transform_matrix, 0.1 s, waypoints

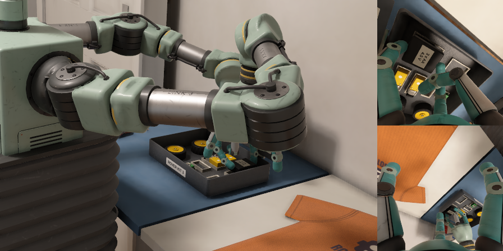R 359 -351 981, 0 0 -100, 0 100 0, 142, tips 0 -82 147, 71 41 147, -71 41 147. L 530 -159 828, -4 -19 -98, -55 -82 18, 51, tips 0 -28 103, 60 -34 147, -3 -1 143. Base. Camera -532 -1134 1494, 63 68 -37, 75 -66 6
right matrix: -1.000 0.000 -0.002 0.359 0.000 1.000 0.000 -0.351 0.002 0.000 -1.000 0.981; gripper: 0.142; thumb: 0.000 -0.082 0.147; index: 0.071 0.041 0.147; middle: -0.071 0.041 0.147
left matrix: 0.837 -0.546 -0.039 0.530 -0.543 -0.817 -0.193 -0.159 0.074 0.183 -0.980 0.828; gripper: 0.051; thumb: 0.000 -0.028 0.103; index: 0.060 -0.034 0.147; middle: -0.003 -0.001 0.143
base: 0.000 0.000 0.000

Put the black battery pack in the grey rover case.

right matrix: -1.000 0.000 -0.001 0.360 0.000 1.000 -0.001 -0.351 0.001 -0.001 -1.000 0.981
left matrix: 0.835 -0.548 -0.036 0.530 -0.544 -0.816 -0.193 -0.159 0.076 0.181 -0.981 0.812; gripper: 0.037; thumb: 0.000 -0.029 0.102; index: 0.051 -0.029 0.149; middle: 0.003 -0.004 0.141
